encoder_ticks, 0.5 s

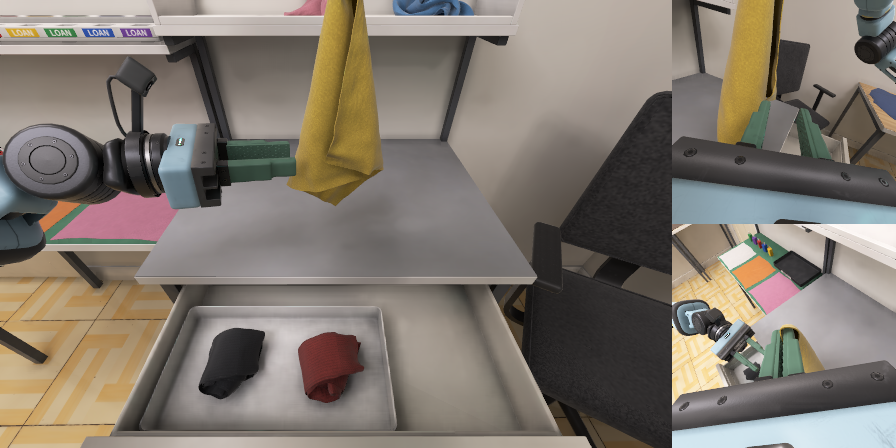R joints 142 22 -57 76 98 -76 0, 609 -16 538, 39 72 -57, 88 -47 0, 2. L joints 117 55 -74 115 130 -21 -40, 546 66 357, 29 -95 -11, -95 -30 0, 34. Torso joints 256. Base. Head 0 42. Camera 242 0 522, 74 0 -67, 0 -100 0
3659,2299,1404,2915,3158,1188,2042,2,3379,2671,1208,3352,3523,1807,1591,34,256,0,0,2048,2049,2525

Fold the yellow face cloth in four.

3659,2299,1404,2915,3158,1188,2042,0,3388,2656,1196,3347,3509,1818,1606,34,256,0,0,2048,2049,2525
